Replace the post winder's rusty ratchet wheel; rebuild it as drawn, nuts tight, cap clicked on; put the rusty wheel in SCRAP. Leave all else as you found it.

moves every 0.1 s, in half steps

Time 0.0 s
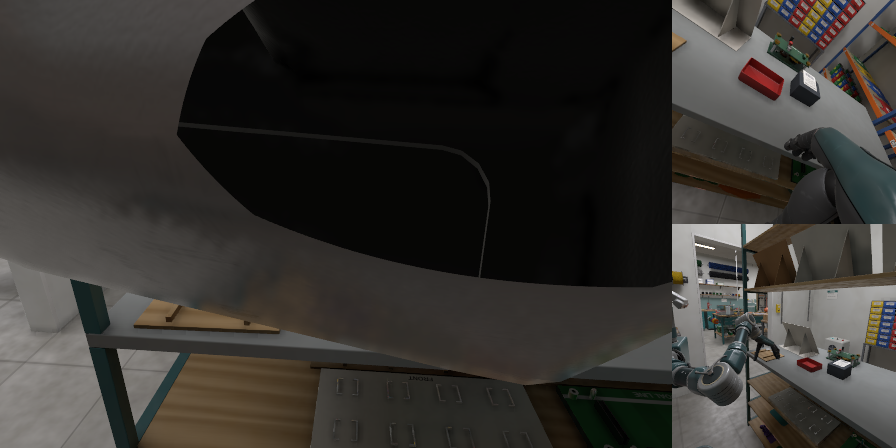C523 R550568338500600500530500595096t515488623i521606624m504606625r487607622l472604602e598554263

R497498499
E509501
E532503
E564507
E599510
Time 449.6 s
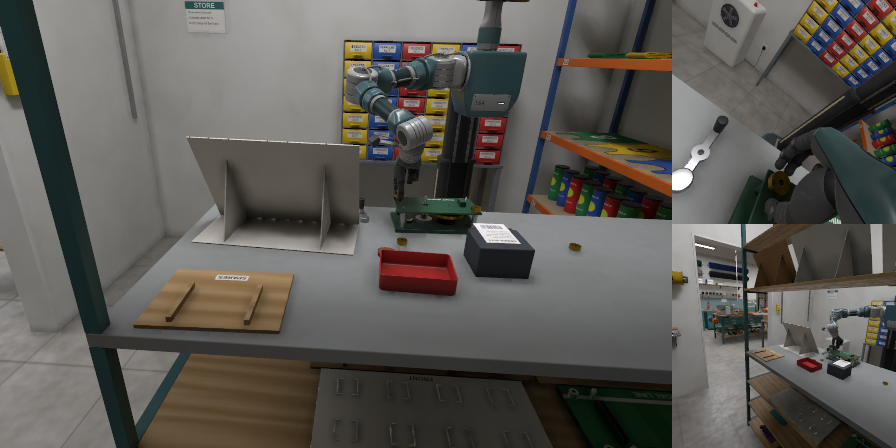C523 R552592529501600499497501600034t515522625i524571626m506571626r490541564l479540558e523519573

R500498502500386504500r500499501
R502500502500386502500r500499501
R502500502500388502500l501499500
R502498502500388502500
R504498502500388502500
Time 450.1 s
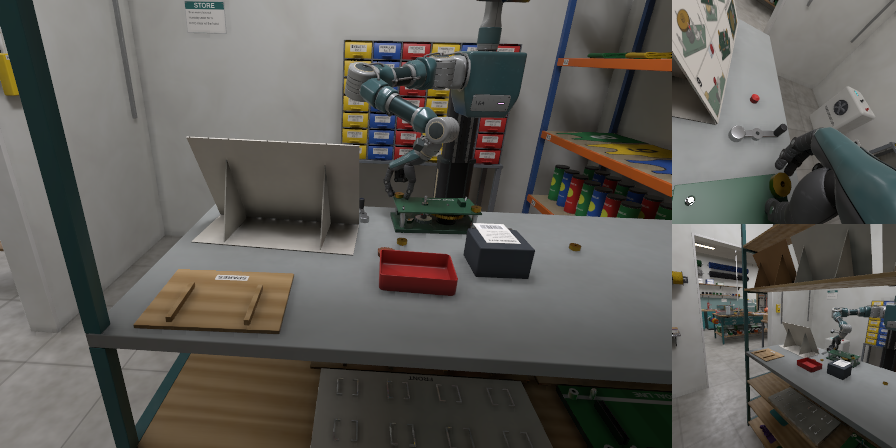C523 R552592529501600499413501549034t515522625i524571626m506571626r490540566l479539559e522517574

R504498502500388502500e474484541
R502498502500388502500
R502498502498388502500
R502500504498388502500
R502500504500388500500
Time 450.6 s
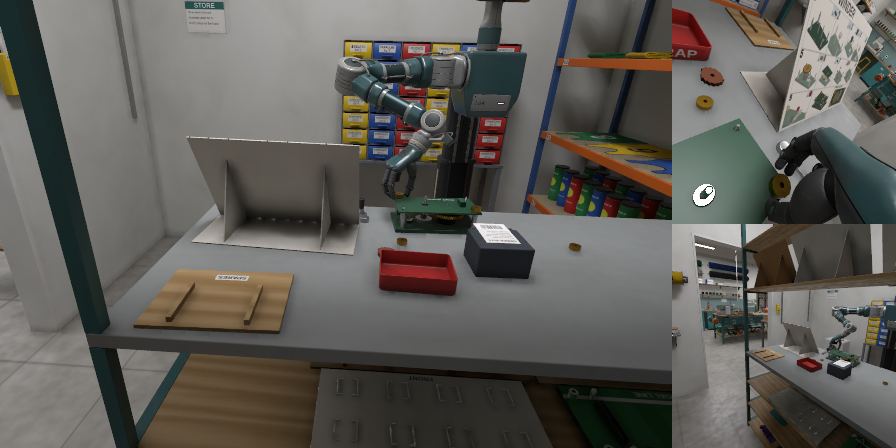C523 R552592529500600500412500452034t515522625i524571626m506571626r490540566l479539559e513514590

R502498502500388500500
R502498502498388500500
R502498504498392500500t500503500i500498500m500497500
R500498502498406500500t500507500i500494500m500494500
R500500502498422498500
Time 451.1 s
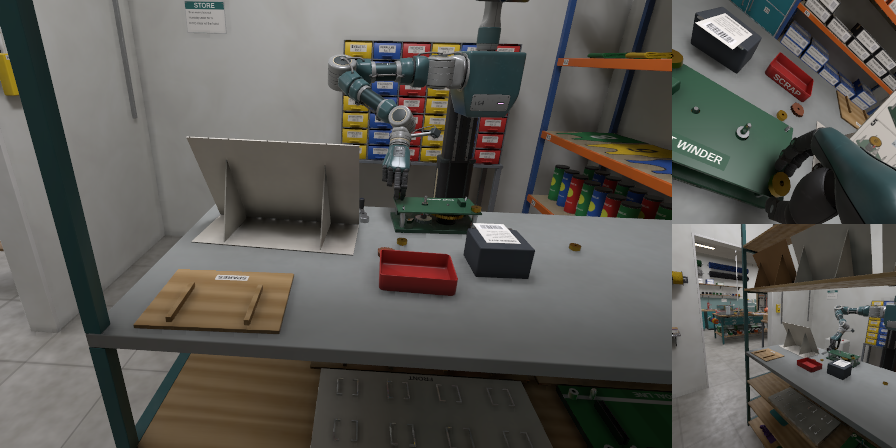C523 R552592529499600500489500401029t515525625i524569626m506569626r490540566l479539559e508513615

R500500500498430498500t500504499i500498499m500498499
R498498500498448498500t501517495i499492498m499491497r500500498l500501499
R498496498498474498500t501523492i499489497m499489495r500500497l500500497
R500496500500508500500t502530488i498486495m499486494l501500497
R502498500500540500500t502530488i498486495r500500497l501500497
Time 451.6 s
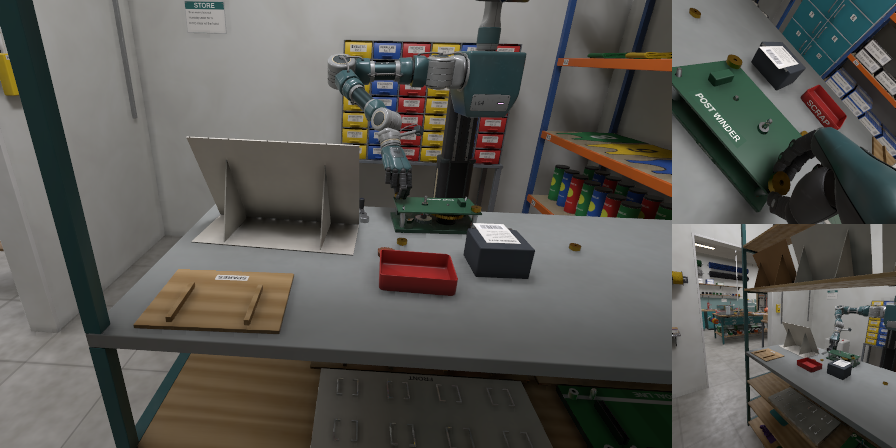C523 R552593529500600500523500403019t516530624i524564625m506563624r490540563l479539557e507512619

R502498500500560500500t502527490m500489496r500500497
R502496498500568498500t502525491i498488496m500490496l500500498
R502496498500584500500t502522492i498489497m500491497r500500497l500500498
R502498498498600500500t502517495i499493498m500494498l500500498
R502498498498612500500t501514496i499494499m500495499r500501497l500501498e515508401
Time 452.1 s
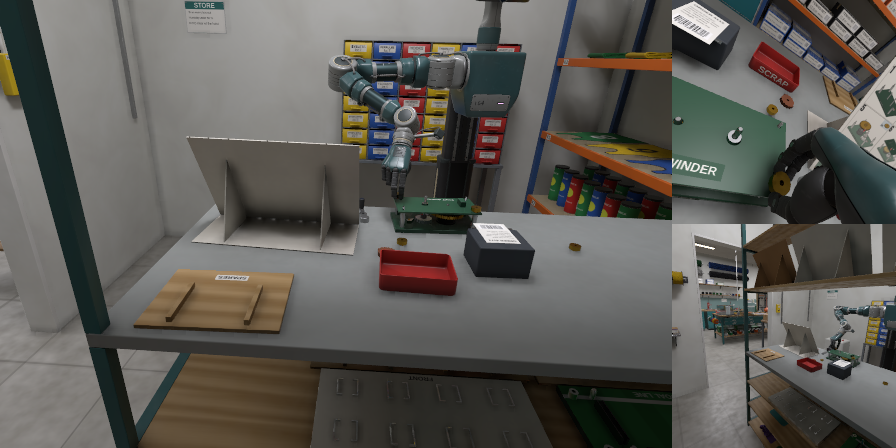C523 R552593529501600500457500410019t515529624i523564625m506563625r490540559l479539554e508513608

R500496498500616500500t501511497i499496499m500496499l500501498
R500498498502618500500t501509498m500497499e536504384
R502498500502618500500t502508498i500498499m501499499r499501499l500501499
R502498500502616500500t502507499i500499500
R502498502502616500500t503508498r499502500l500501500e540508426
